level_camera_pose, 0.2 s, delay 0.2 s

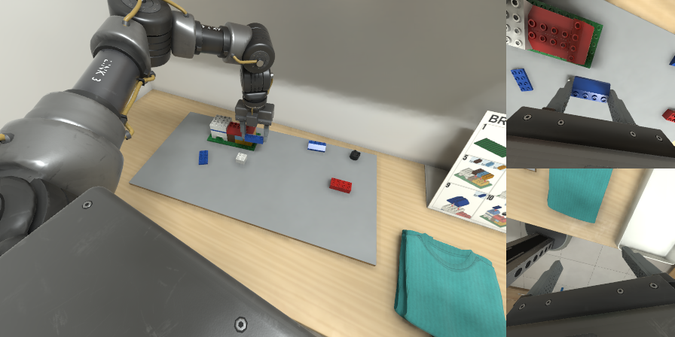R 486 326 -70, 0 100 0, 100 0 10, 110. L 5 504 547, 0 100 0, 97 0 -23, 62. Base. Head 32 51. Camera 610, 0 78 63, 100 0 0
R621582233500600500600500510110 L501626387500600500597500477062 B500500500 E500500

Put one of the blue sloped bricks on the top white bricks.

L493625394499600500600501509053
